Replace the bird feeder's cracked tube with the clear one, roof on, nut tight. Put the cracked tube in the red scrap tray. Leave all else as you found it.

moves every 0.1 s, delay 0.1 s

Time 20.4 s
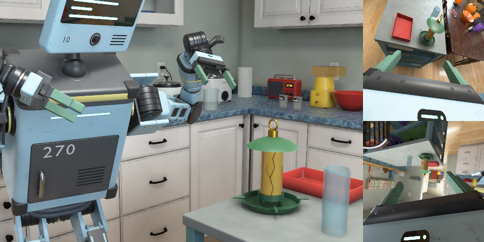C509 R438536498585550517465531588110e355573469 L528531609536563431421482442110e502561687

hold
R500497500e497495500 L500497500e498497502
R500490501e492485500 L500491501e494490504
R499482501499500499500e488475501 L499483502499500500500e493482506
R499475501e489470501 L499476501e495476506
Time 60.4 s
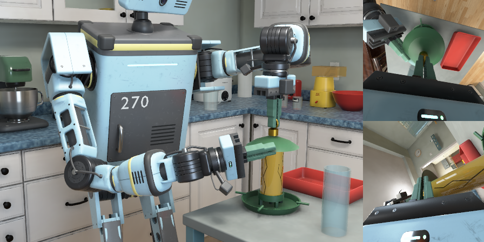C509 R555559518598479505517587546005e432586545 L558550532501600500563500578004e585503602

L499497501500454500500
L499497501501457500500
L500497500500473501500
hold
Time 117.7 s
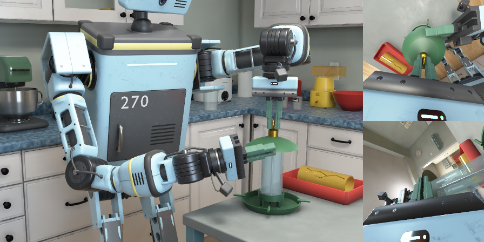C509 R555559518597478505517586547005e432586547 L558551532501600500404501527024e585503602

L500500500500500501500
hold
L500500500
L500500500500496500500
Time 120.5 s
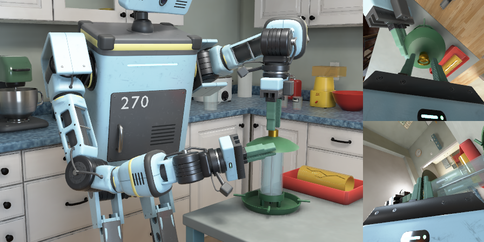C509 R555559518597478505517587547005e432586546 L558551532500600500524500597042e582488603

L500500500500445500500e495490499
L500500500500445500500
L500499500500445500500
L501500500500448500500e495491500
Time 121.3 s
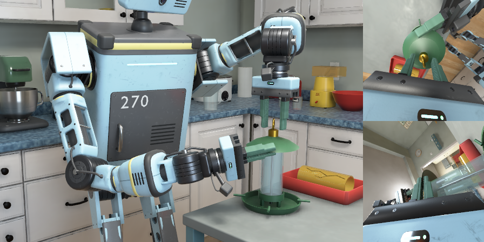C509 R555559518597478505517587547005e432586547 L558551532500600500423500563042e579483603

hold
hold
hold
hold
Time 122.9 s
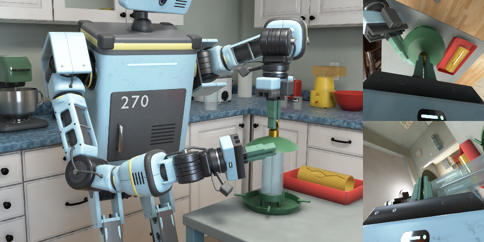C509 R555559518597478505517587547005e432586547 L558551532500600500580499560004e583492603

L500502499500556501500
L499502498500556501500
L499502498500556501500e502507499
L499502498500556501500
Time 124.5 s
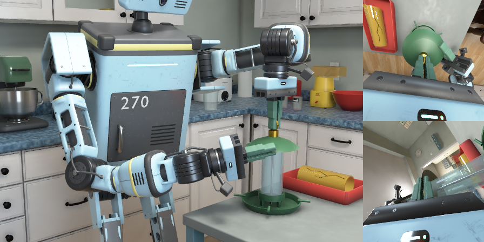C509 R555559518597478505517587547005e432586546 L558551532501600500410500457004e585502602

L498502501500556501500e500504499
L499502501500552501500
L499502501500533501500
hold
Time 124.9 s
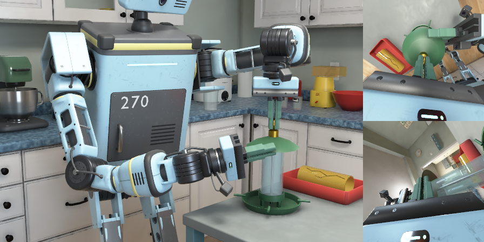C509 R555559518597478505517587547005e432586547 L558551532501600500403501525004e585503602

hold
hold
L499502501500501501537
hold
hold
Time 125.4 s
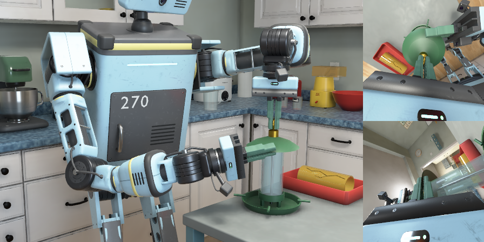C509 R555559518597478505517587547005e432586547 L558551532500600500404500527013e586503602

L500500500
hold
hold
L500500500501488500500
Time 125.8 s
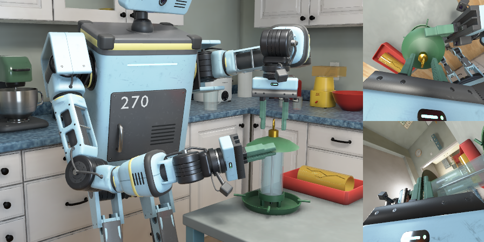C509 R555559518597478505517587547005e432586547 L558552532500600500404500527041e586504602

L500500500501467500500e499495500
L500500499500454499500
L501500499500450499500
L500500500500449500500e500496500
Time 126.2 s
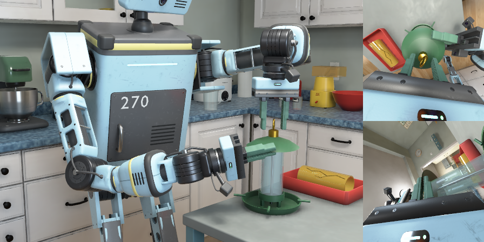C509 R555559518597478505517587547005e432586547 L558551532500600500403500477041e585502602

L500500500500448500500
L500500500501448500500e499495500
L500500500501449500500
L500500500500449500500
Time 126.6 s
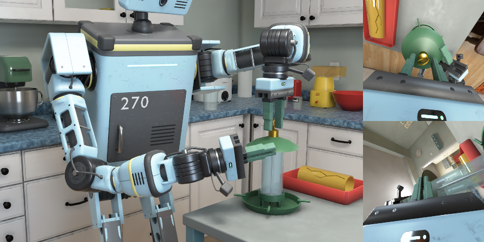C509 R555559518597478505517587547005e432586546 L558551532500600500448500415041e585500602

L500500500500449500500e499494501
L501500500500449500500
L500500499501449500500
L500501500501449500500e498494500
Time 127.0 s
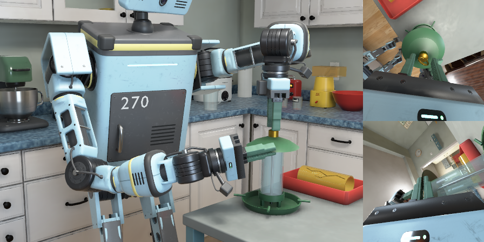C509 R555559518597478505517587547005e432586546 L558551532500600500522500403041e585498603

L500500500500449500500
L500499500500460500500
L500501500501481500500
hold
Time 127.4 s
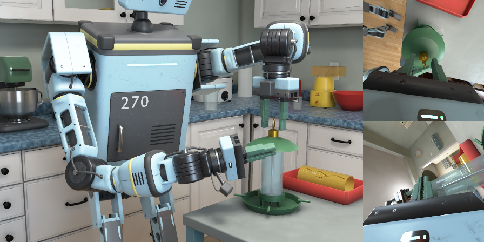C509 R555559518597478505517587547005e432586546 L558551532500600500576500436041e584496603

L500500499500500500500
L500500500500500500460
hold
hold
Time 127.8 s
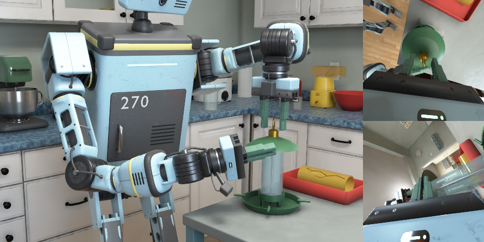C509 R555559518597478505517587547005e432586546 L558551532500600500577500436030e584497603

hold
hold
L500500500
L500500500500511500500
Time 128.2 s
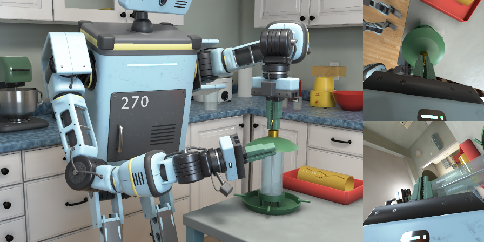C509 R555559518597478505517587547005e432586546 L558551532500600500577500436005e584496603

L500500500500530500500e500500500
L500501500500543501500
L500501500500547501500
L500501500500548501500e501505500
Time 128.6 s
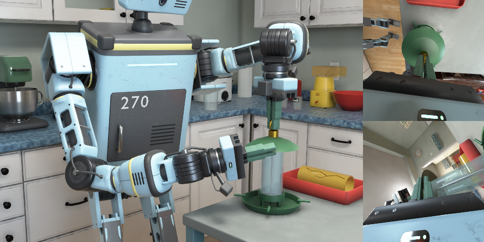C509 R555559518597478505517587547005e432586546 L558551532501600500539500408005e585498603

L500501499500548501500
L500501499500548501500
L500501499500548501500e502505500
L500501499500548501500
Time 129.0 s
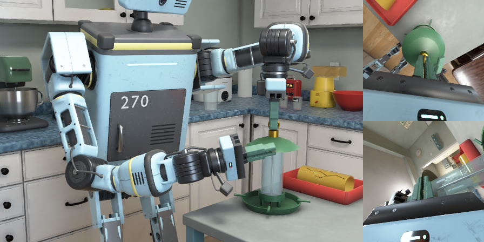C509 R555559518597478505517587547005e432586546 L558551532501600500468500405005e585500603

L500501499500548501500
L500502499500548501500e500503500
L500502499500548501500
L500502499500538501500
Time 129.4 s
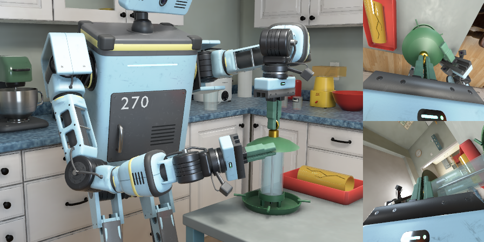C509 R555559518597478504517587547005e432586547 L558551532501600500414500449005e585501603

L499502499500519501500
hold
hold
R500501500500499500520 L499501499500503500526
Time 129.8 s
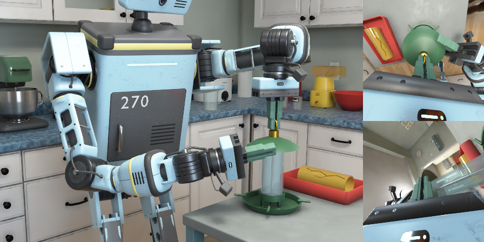C509 R555559518597478504518587547005e432586547 L558551532500600500404500471005e585502603

hold
hold
hold
R498500501500499500500 L500498500500500501500
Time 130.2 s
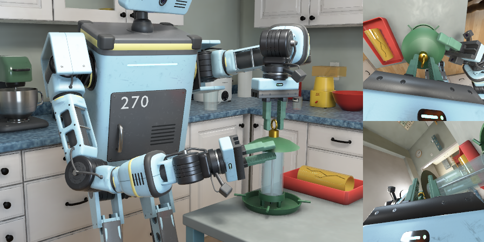C509 R555560517597478504517587547025e432586547 L558552532501600500404501473031e585502602

R489502500 L500488500
R478505499 L499477502499500500500
R466506498 L495473513493500497500e508484518
R459506497 L492476526485500494500
